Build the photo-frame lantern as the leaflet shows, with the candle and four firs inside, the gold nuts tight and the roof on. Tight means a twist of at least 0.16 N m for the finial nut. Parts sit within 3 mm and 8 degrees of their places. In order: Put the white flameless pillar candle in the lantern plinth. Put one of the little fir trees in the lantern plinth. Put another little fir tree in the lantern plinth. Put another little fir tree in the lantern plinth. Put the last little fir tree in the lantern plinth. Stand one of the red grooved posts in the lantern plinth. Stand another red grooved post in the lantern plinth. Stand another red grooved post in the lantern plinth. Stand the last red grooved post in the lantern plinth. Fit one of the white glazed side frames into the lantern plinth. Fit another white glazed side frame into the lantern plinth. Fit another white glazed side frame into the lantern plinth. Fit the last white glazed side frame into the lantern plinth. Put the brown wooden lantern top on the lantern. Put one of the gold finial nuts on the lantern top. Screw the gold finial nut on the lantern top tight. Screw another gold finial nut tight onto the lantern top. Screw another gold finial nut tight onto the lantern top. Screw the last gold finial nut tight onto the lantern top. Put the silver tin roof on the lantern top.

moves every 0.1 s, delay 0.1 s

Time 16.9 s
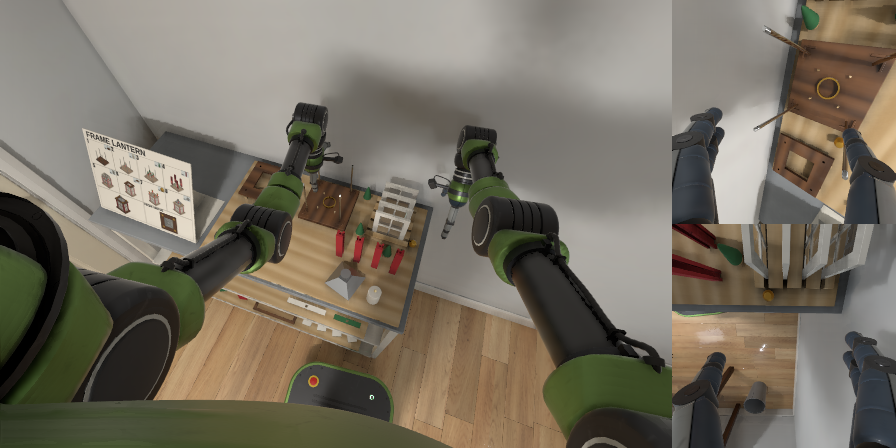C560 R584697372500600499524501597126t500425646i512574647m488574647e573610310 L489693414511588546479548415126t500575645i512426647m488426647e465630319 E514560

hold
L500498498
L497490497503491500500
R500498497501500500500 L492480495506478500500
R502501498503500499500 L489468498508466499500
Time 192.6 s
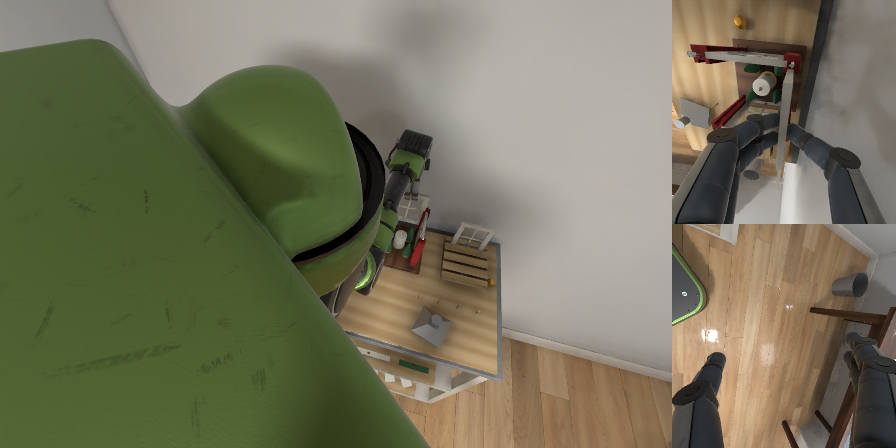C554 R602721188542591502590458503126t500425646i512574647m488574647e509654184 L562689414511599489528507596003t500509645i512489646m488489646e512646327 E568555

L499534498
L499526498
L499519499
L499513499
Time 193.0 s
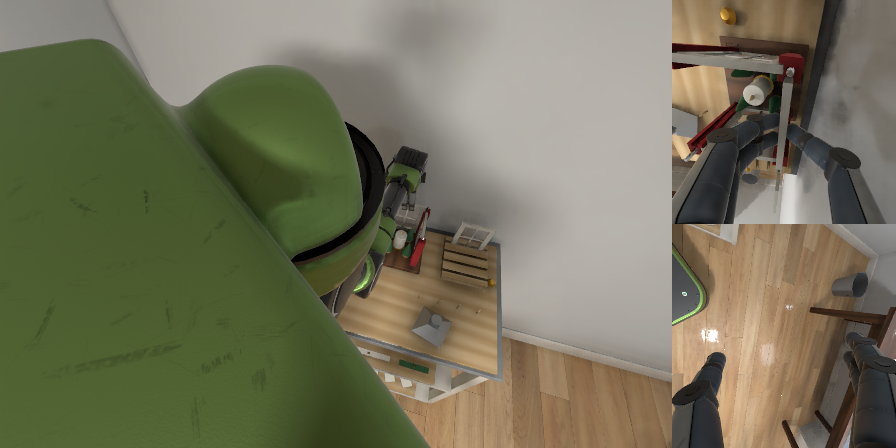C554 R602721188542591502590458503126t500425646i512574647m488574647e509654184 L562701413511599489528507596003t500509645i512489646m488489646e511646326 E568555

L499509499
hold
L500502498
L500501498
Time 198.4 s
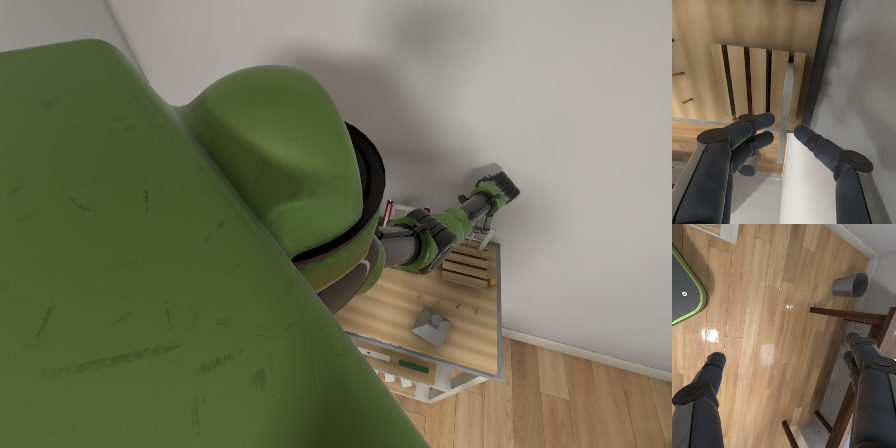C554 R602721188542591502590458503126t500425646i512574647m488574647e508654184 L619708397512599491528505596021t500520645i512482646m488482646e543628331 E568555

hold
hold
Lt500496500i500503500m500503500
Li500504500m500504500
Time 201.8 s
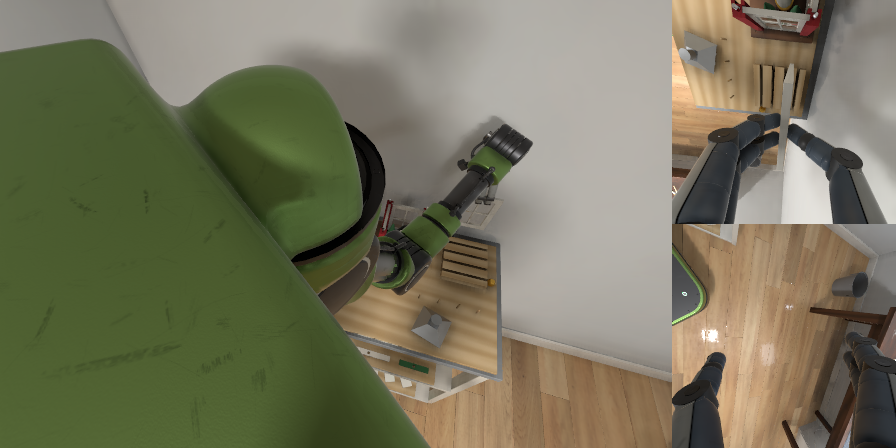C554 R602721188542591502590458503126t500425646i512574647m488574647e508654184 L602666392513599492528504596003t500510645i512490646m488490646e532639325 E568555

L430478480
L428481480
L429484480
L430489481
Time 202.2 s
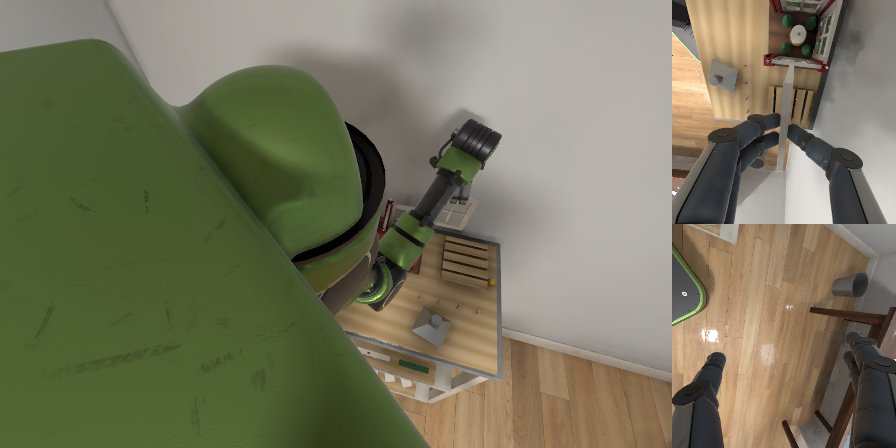C554 R602721188542591502590458503126t500425646i512574647m488574647e509654184 L581659387513599492528504596003t500510645i512490646m488490646e521646319 E568555

L434494482
L441499484
L449503486
L460507488
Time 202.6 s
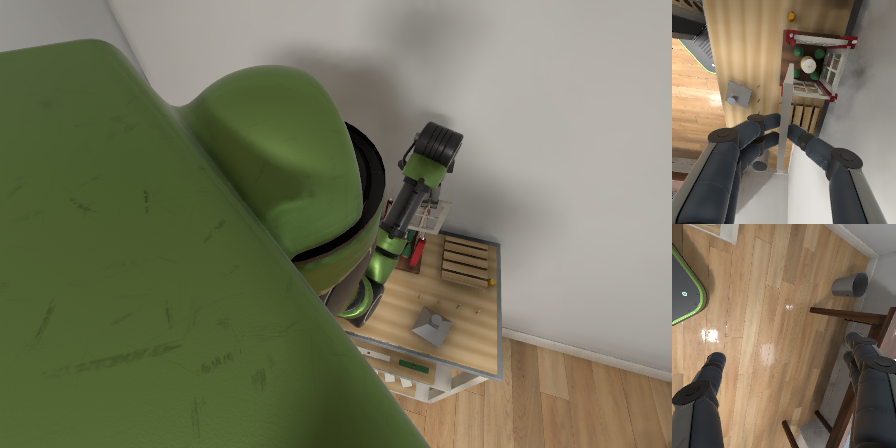C554 R602721188542591502590458503126t500425646i512574647m488574647e509654185 L561657382513599492528504596003t500510645i512490646m488490646e510651313 E568555

L470510491t500492497
L482508494
hold
L496502498
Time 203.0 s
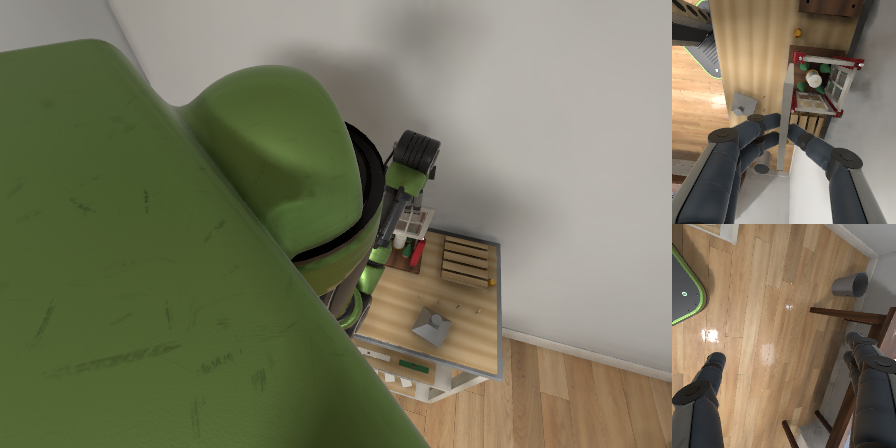C554 R603721188542591502590458503126t500425646i512574647m488574647e509654185 L552660379512599491528505596003t500510645i512490646m488490646e504654308 E568555

hold
hold
hold
hold
hold
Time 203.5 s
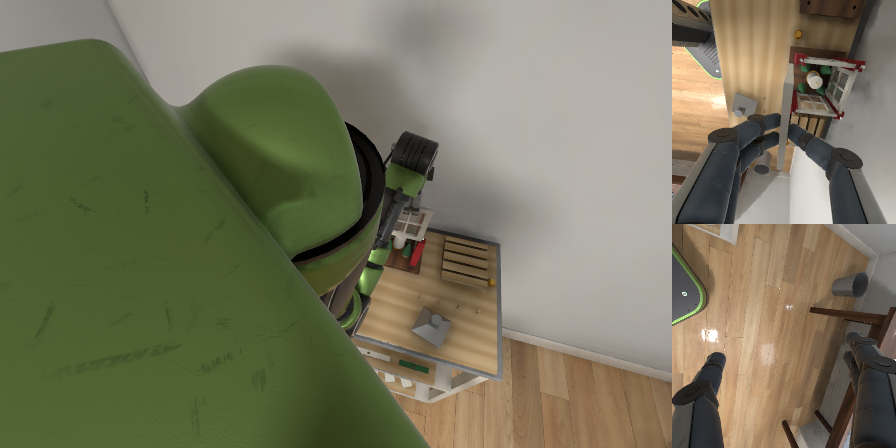C554 R602721188542591502590458503126t500425646i512574647m488574647e509654185 L552660379512599491528505596003t500510645i512490646m488490646e503654307 E568555

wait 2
L499500504500500499500
L499501509499501498500
L499501512499501497500
L499501513499501497500
L500503510
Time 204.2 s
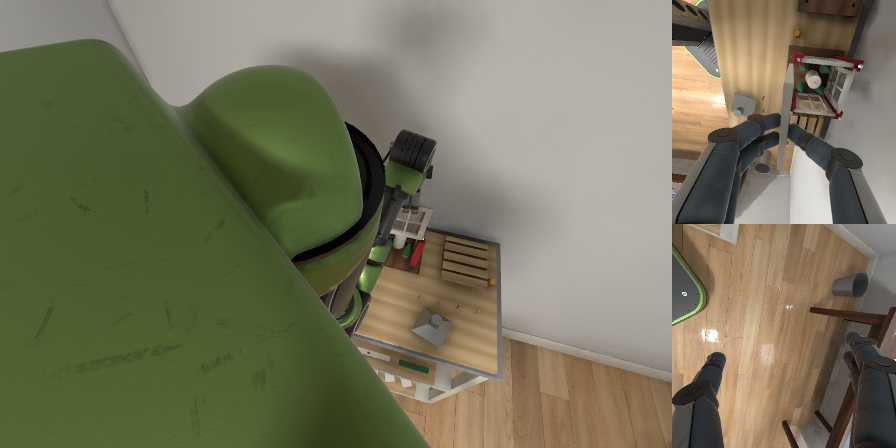C554 R602721188542591502590458503126t500425646i512574647m488574647e509654185 L552661381513599491529505596003t500510645i512490646m488490646e504654308 E568555

L500506507
L500508503500500499500
L499509501
L499510499
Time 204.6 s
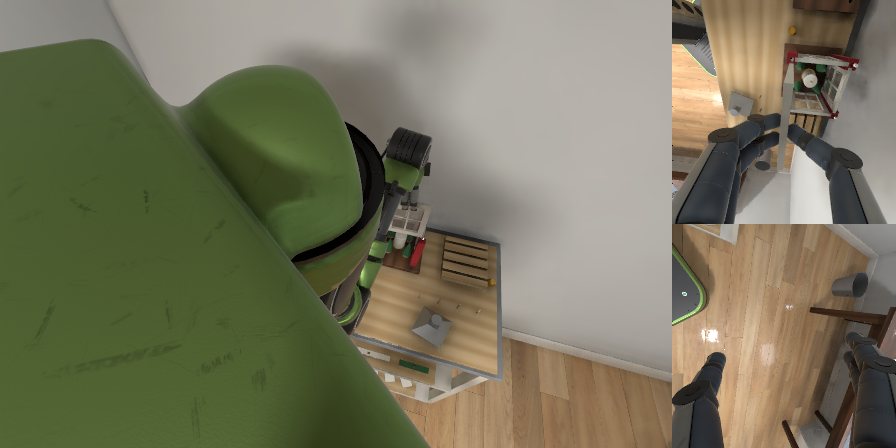C554 R602721188542591502590458503126t500425646i512574647m488574647e509654184 L552662384515598490529505595003t500510645i512490646m488490646e504653309 E568555

L499510499
hold
hold
L499501499
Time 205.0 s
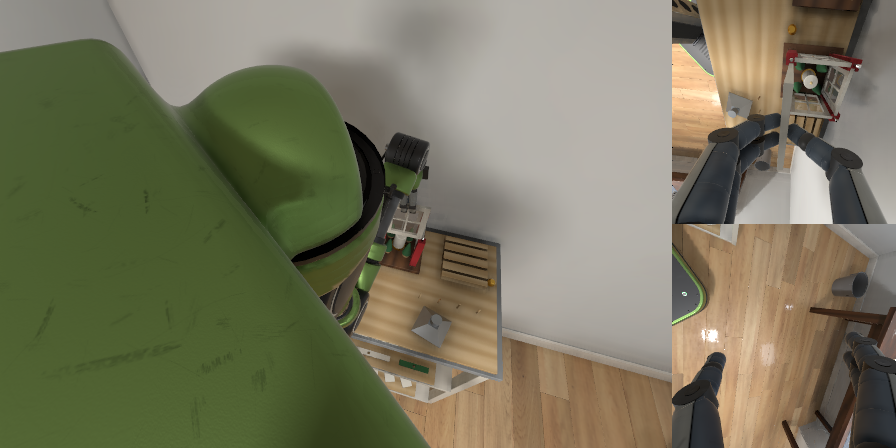C554 R602721188542591502590458503126t500425646i512574647m488574647e509654185 L552666384515598490529505595003t500510645i512490646m488490646e503654308 E568555

hold
hold
hold
L500499499499500500500
hold
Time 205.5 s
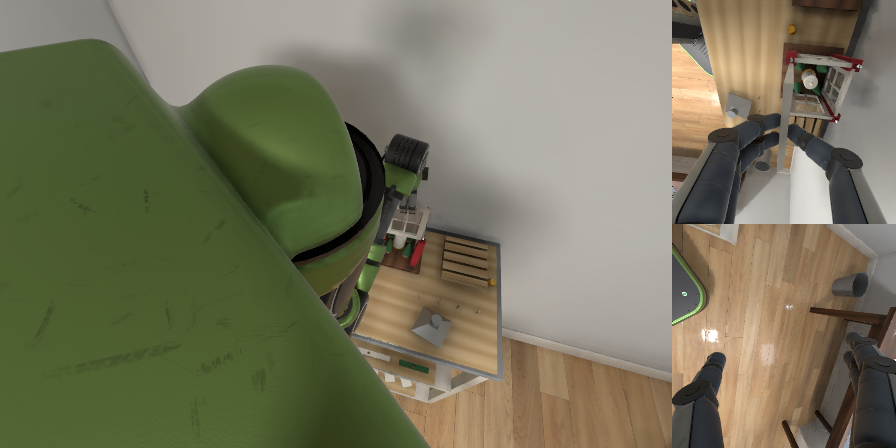C554 R602721188542591502590458503126t500425646i512574647m488574647e509654185 L552666384515598490529505595003t500510645i512490646m488490646e503654308 E568555

L500500499
L499502499
L498502499
L497502499
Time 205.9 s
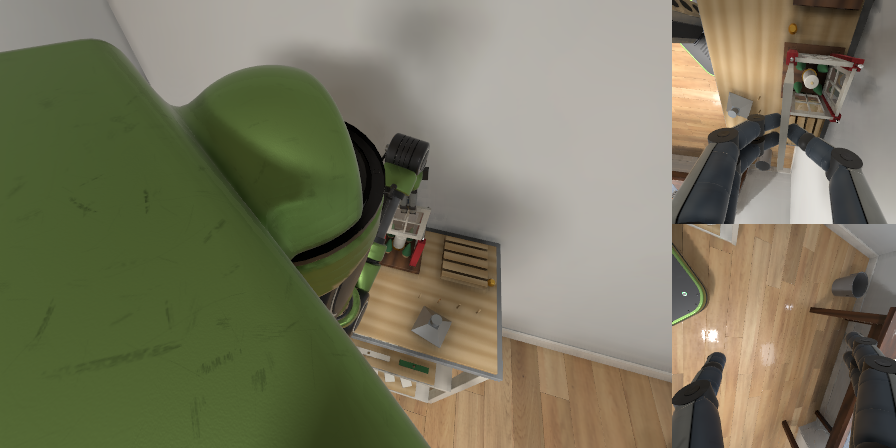C554 R602721188542591502590458503126t500425646i512574647m488574647e509654185 L552666384515598489529506595003t500510645i512490646m488490646e503654308 E568555

L497501500
L498502500
L499503499
L499503499
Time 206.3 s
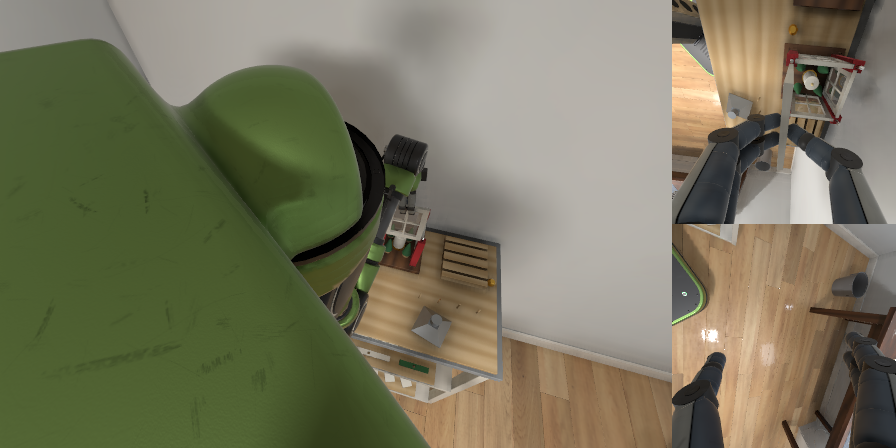C554 R602721188542591502590458503126t500425646i512574647m488574647e509654185 L552667384515598489529506595003t500510645i512490646m488490646e502654308 E568555

L499502499
L499501499
hold
hold
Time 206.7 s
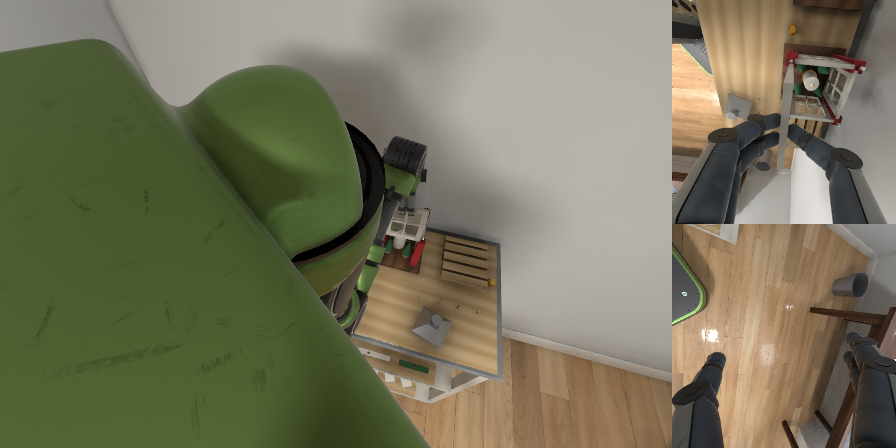C554 R602721188542591502590458503126t500425646i512574647m488574647e509654185 L552668384515598489529506595003t500510645i512490646m488490646e502654307 E568555

hold
L501508498500501501500
L503518498501501502500
L504531497
L504541497501500503500t500492497i500508496
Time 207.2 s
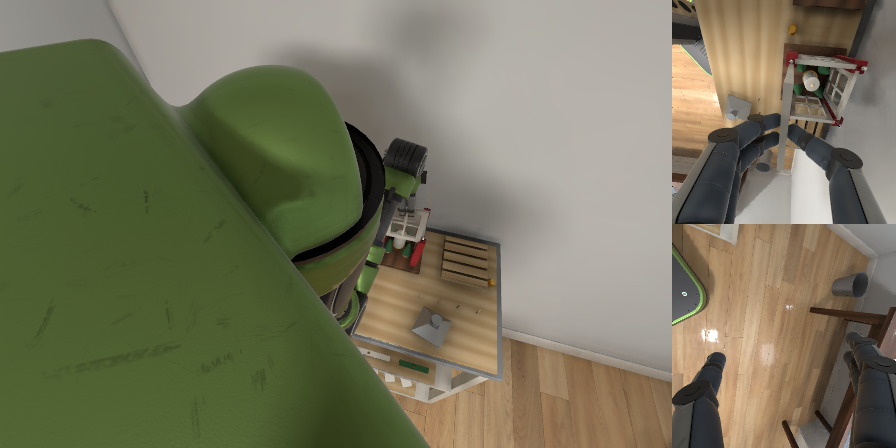C554 R602721188542591502590458503126t500425646i512574647m488574647e509654185 L552671384515598489530506595003t500510645i512490646m488490646e502654307 E568555

L503548497
L502552498
L500551498
L499547499
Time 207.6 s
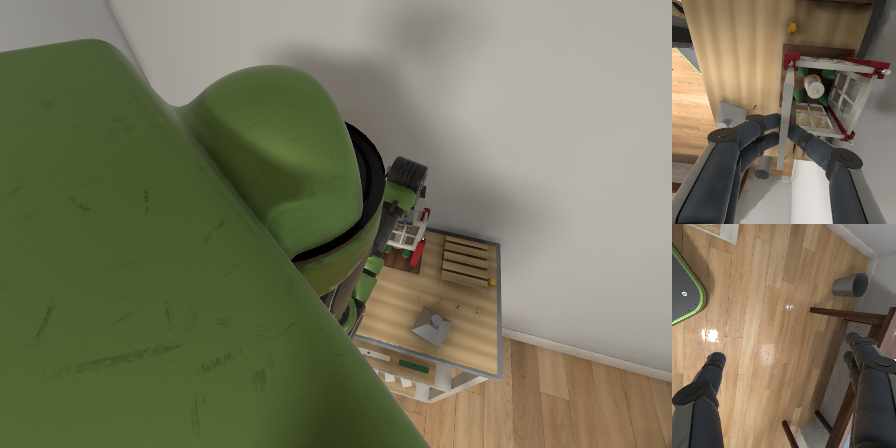C554 R602721188542591502590458503126t500425646i512574647m488574647e509654185 L553685384512599489530507595003t500511645i512490646m488490646e500655302 E568555

L499541499
L499534499
L499526499
L499519499
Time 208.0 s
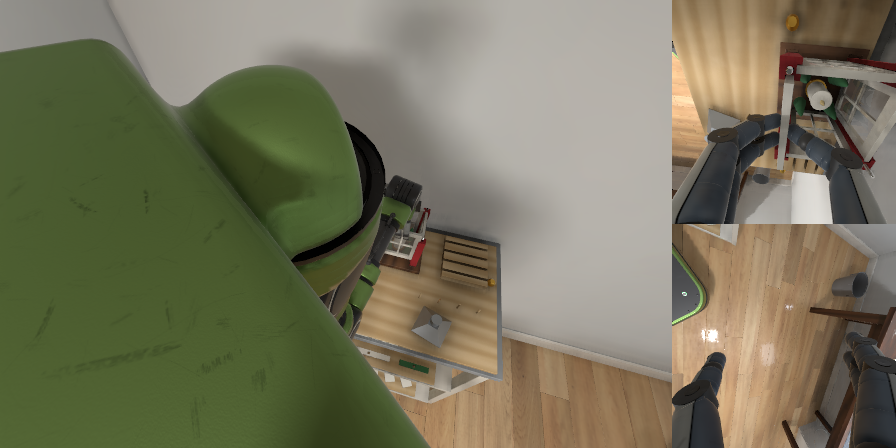C554 R602721188542591502590458503126t500425646i512574647m488574647e509654185 L554699384512599489530507595003t500511645i512490646m488490646e499656299 E568555

L499514499
L499510499
L499506499
hold
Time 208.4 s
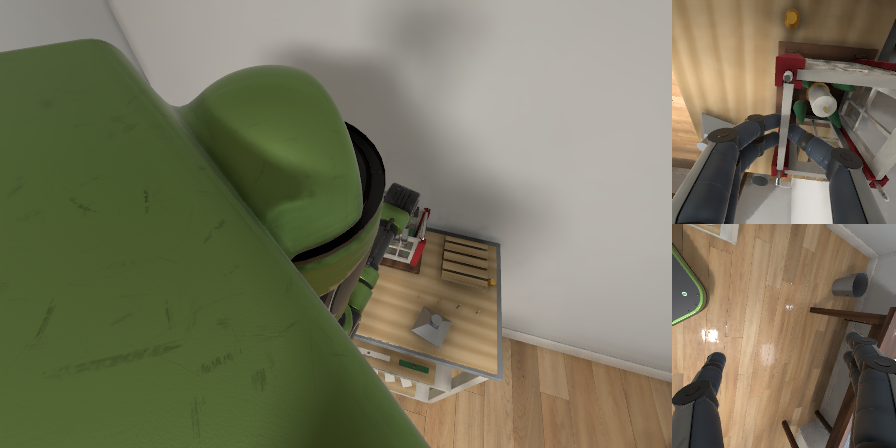C554 R602721188542591502590458503126t500425646i512574647m488574647e509654185 L554704384512599489530507595003t500511645i512490646m488490646e498656299 E568555

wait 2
Lt500494498i500506498m500506497
Lt500498499i500502499m500502499
Lt500501500i500499500m500499500
Lt500502500i500498500m500498500
Lt500503500i500497500m500497500
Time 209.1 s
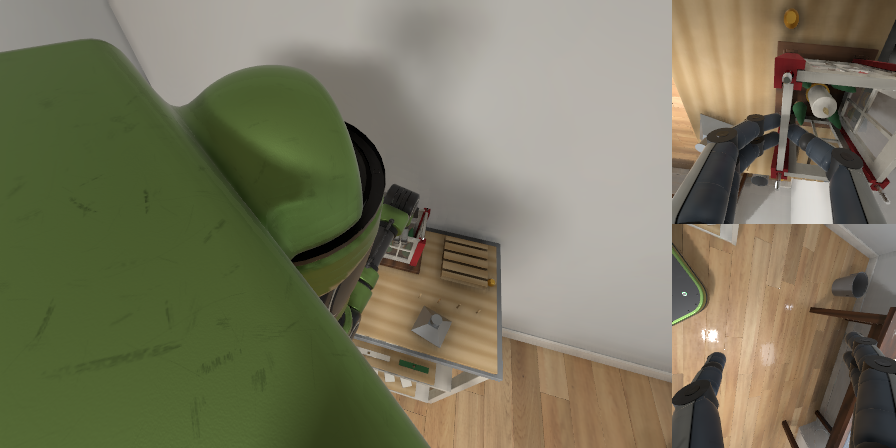C554 R603721188542591502590458503126t500425646i512574647m488574647e509654185 L554705384512599490530506595005t500511645i512489646m488489646e498656299 E568555

Lt500504500i500496500m500496500
Lt500506500i500494500m500494500
hold
Li500497501
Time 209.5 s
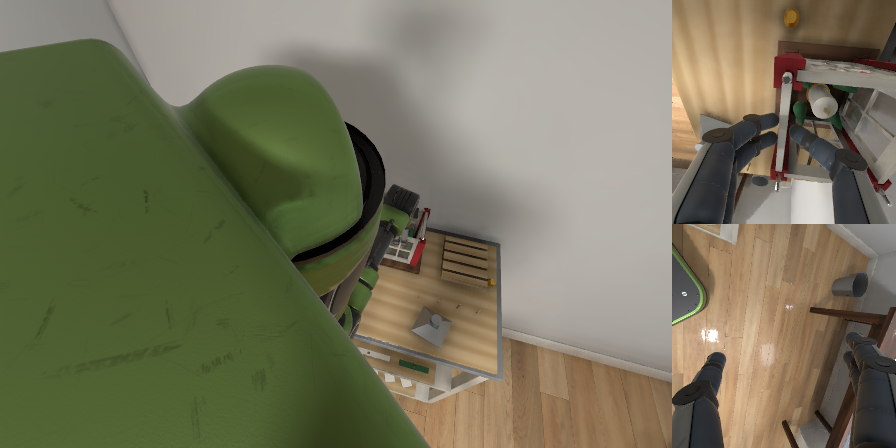C554 R602721188542591502590458503126t500425646i512574647m488574647e509654185 L554705384512599490530506595013t500515645i512485646m488485646e498656299 E568555

Lt500502501i500498501
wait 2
L499498499
L499489499
L498478500500498500500t500503500i500497500m500497501
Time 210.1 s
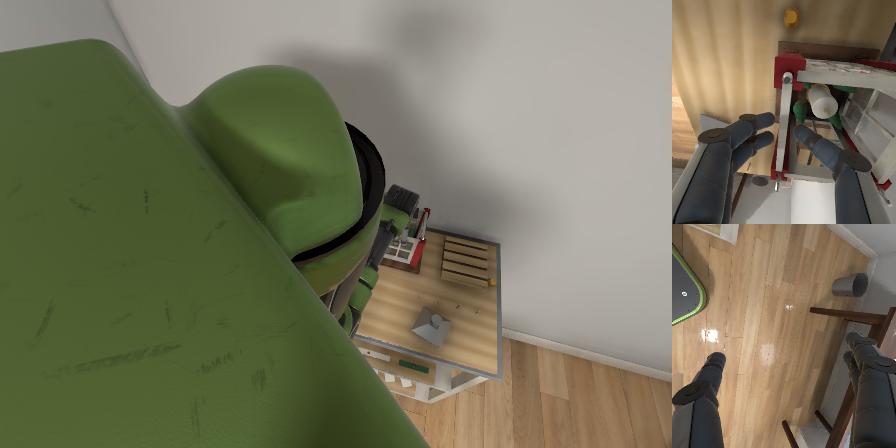C554 R602721188542591502590458503126t500425646i512574647m488574647e509654185 L554705384512599490530507595020t500519646i512482647m488482646e498656299 E568555

L491468505501488501500
L482464511501476502500t500503499i500497500m500496500
L469466521501464503500t500505500i500495500m500495500
L458471529501458504500t500503500i500497500m500497500
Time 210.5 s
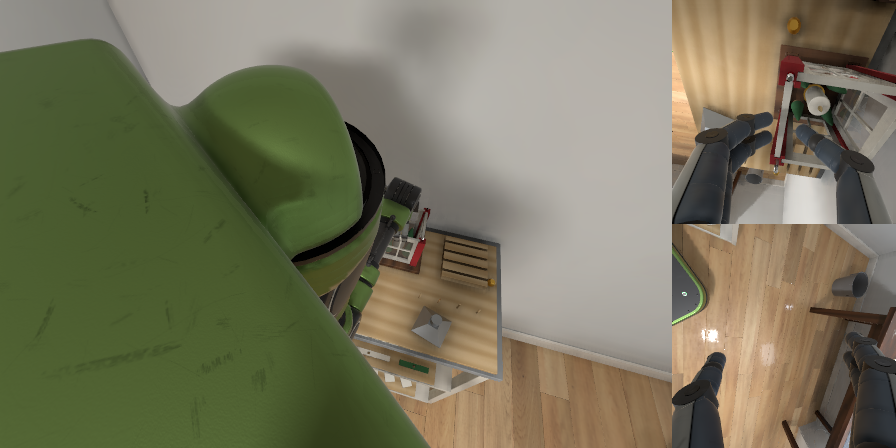C554 R602721188542591502590458503126t500425646i512574647m488574647e509654185 L552698385512599491520506598025t500522646i512479647m488480647e498656299 E568555

L451480535501455504500t500506500i500494500m500493500
L447490538501453505500t500503500i500497500m500496500
L447501538500453505500t500507500i500493500m500492500
L447511538499453505500t500503500i500497500m500497500
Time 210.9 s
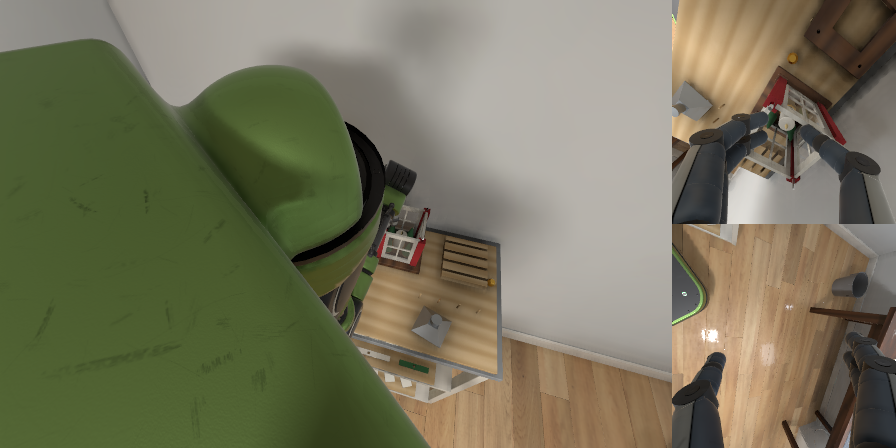C554 R602721188542591502590458503126t500425646i512574647m488574647e509654185 L538690395511599497474505596036t500527646i512474647m488474647e500655305 E568555

L450524536499454505500t500508500i500492500m500492500
L454535533498456505500t500503500i500497500m500497500
L462547527498461505500t500507500i500493500m500493500
L469556521498466504500
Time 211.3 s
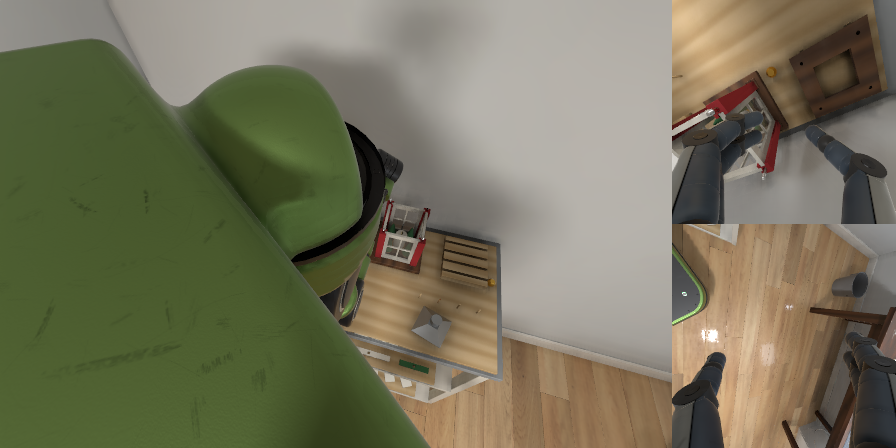C554 R602721188542591502590458503126t500425646i512574647m488574647e509654185 L523696407507600500430505572048t500534646i512468647m488468647e501652314 E568555

L477561514499472503500
L483562509499477502500
L489558505500482502500
L493553503500485501500
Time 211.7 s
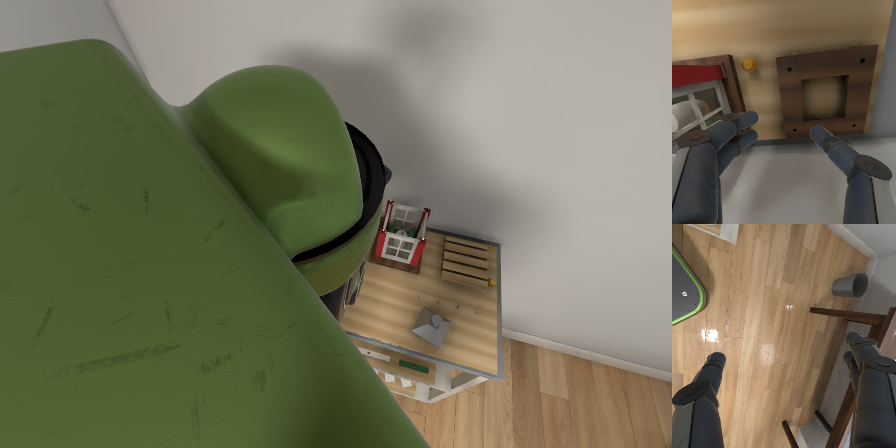C554 R602721188542591502590458503126t500425646i512574647m488574647e509654184 L514715413504600500410503544057t500538646i512464647m488463647e503649323 E568555

L496545501500489501500
L497536500500491501500
L499523499
L500512499500497500500
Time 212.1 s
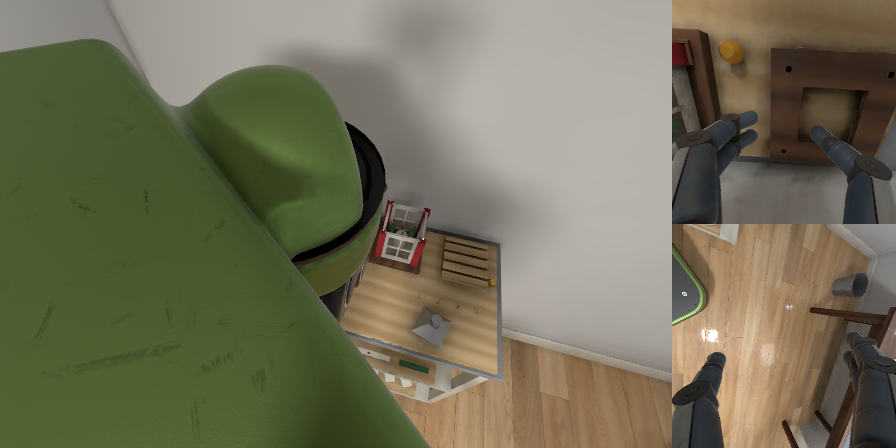C554 R602721188542591502590458503126t500425646i512574647m488574647e509654184 L512731414502600499405502531057t500538646i512464647m488463647e505645331 E568555

L500504498
hold
hold
L499506498
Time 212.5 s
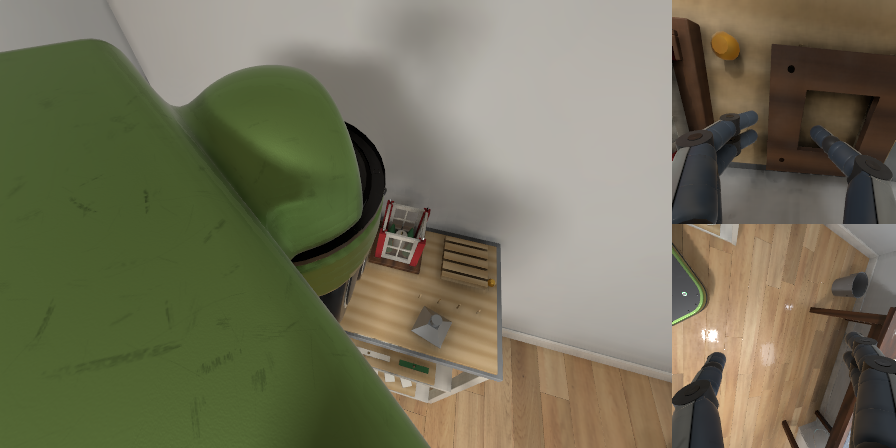C554 R602721188542591502590458503126t500425646i512574647m488574647e509654184 L513734414502600499404502529057t500538646i512464647m488463647e505644333 E568555

L499513499
L499517499
L499515499501500501500
L499509498
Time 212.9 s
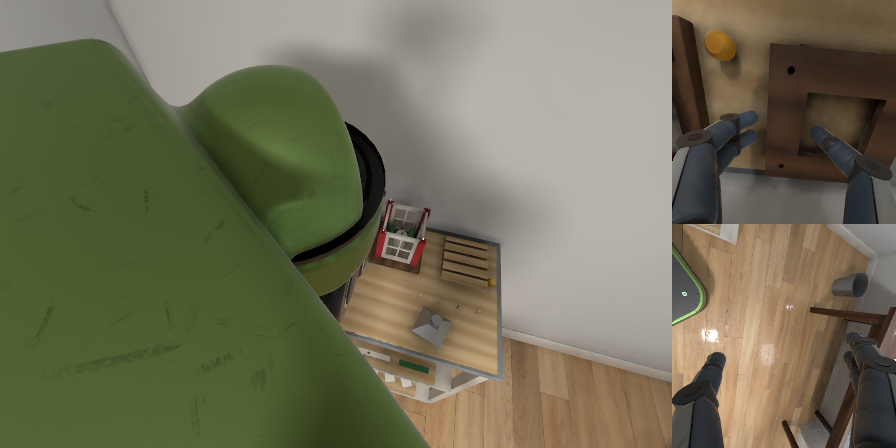C554 R602721188542591502590458503126t500425646i512574647m488574647e509654184 L512737414502600499404502529057t500538646i512464647m488463647e506642335 E568555

hold
hold
Lt500496500i500504500m500504500
Lt500495500i500505500m500505500
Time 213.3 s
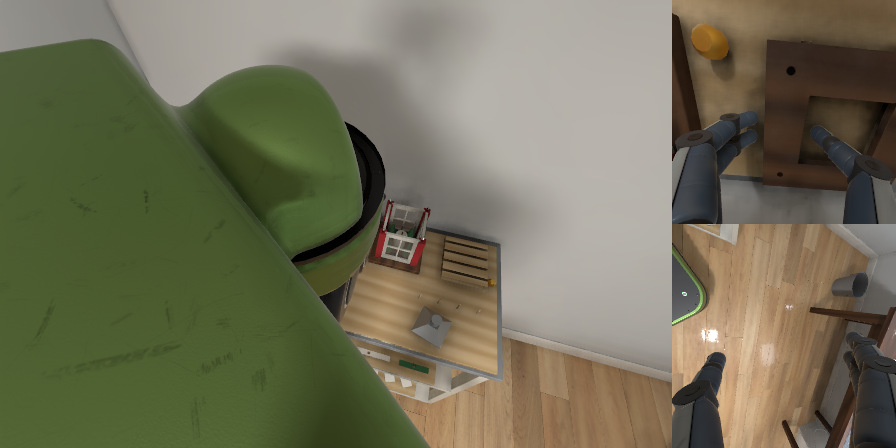C554 R602721188542591502590458503126t500425646i512574647m488574647e509654184 L512740414501600500404501528057t500538646i512464647m488463647e506642336 E568555

Lt500495500i500505500m500505500
Lt500495500i500505500m500505500
Lt500495500i500505500m500505500
Lt500495500i500506500m500506500
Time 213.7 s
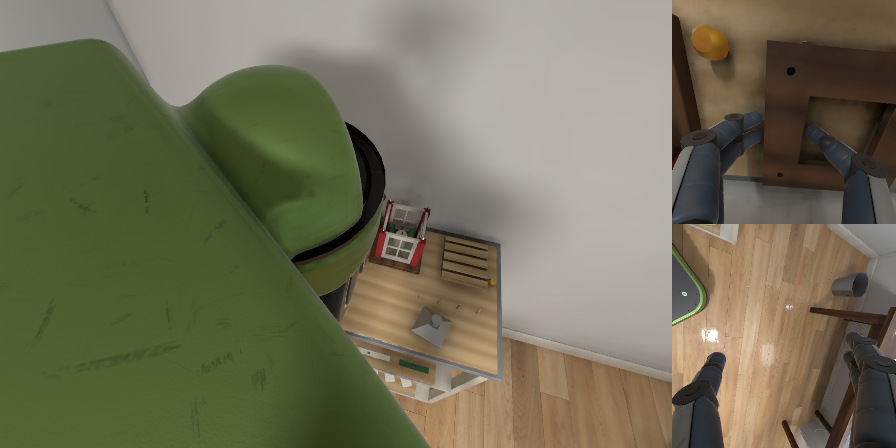C554 R602721188542591502590458503126t500425646i512574647m488574647e509654184 L512740414501600500404501528047t500533646i512468647m488468647e506642336 E568555

Lt500494500i500506500m500506500
Lt500494500i500506500m500506500
Lt500495499i500504499m500504499
Lt500486496i500511497m500511497
L499500499t500477491i500518494m500517494
Lt500475489i500520493m500519493
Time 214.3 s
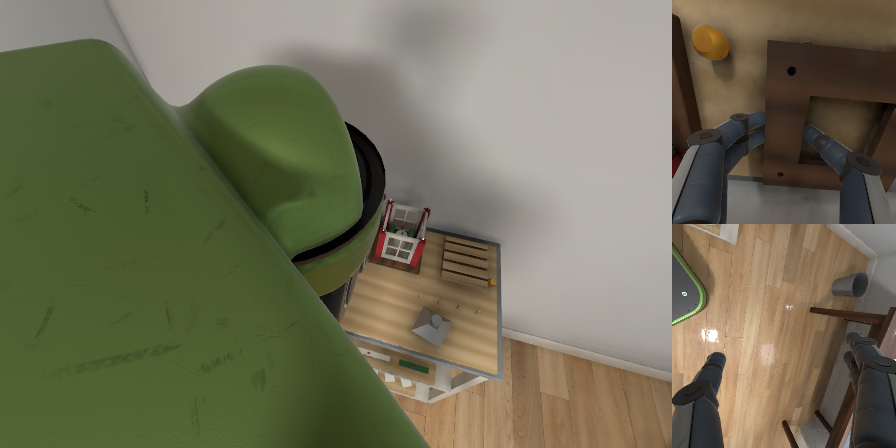C554 R602721188542591502590458503126t500425646i512574647m488574647e509654184 L512740414501600500404501528038t500528646i512473647m488473647e506642337 E568555

Lt500474490i500521493m500521493
Lt500475490
Lt500476491
hold
hold
L500498499
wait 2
L500489499
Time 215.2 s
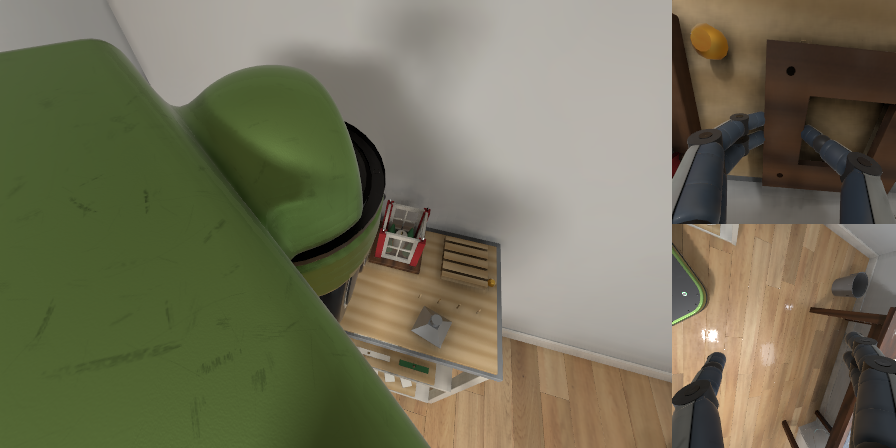C554 R602721188542591502590458503126t500425646i512574647m488574647e509654184 L512740414502600500404502528036t500526645i512473647m488473646e507641337 E568555

L500479499500502500500
L501466498500505500500
L501455496500509500500
L503445492500513500500
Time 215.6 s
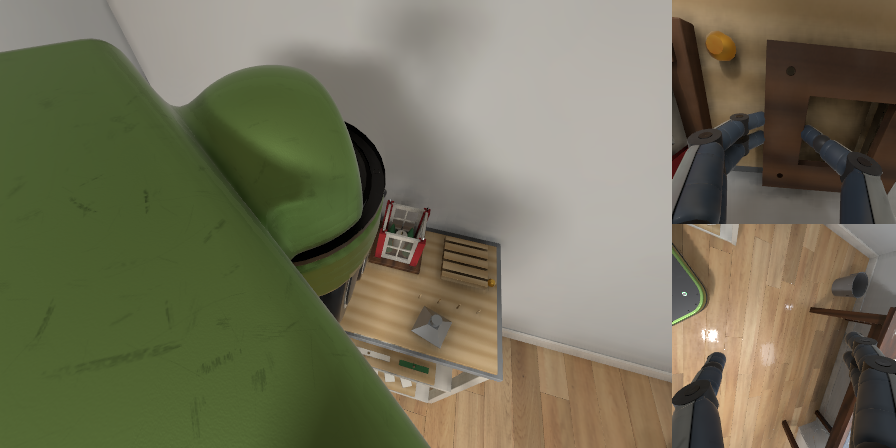C554 R602721187542591502590458503126t500425646i512574647m488574647e509654184 L513734414502600500405502531036t500526645i512473647m488473646e505644333 E568555

L504438489500516500500
L508434485500519500500
L511432481500522500500
L515434475500526500500
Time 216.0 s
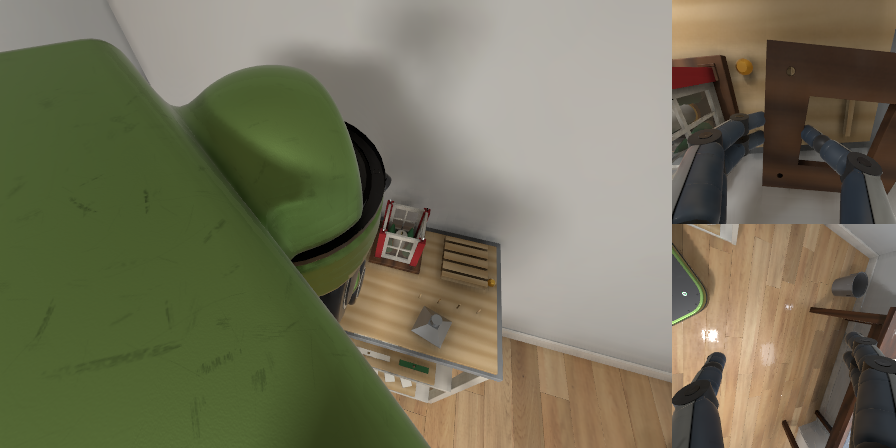C554 R602721188542591502590458503126t500425646i512574647m488574647e509654184 L514715411502600500412502547036t500526645i512473647m488473646e503649322 E568555

L520438469500530500500
L528447463500535500500
L535456458500540500500
L543468456500544500500
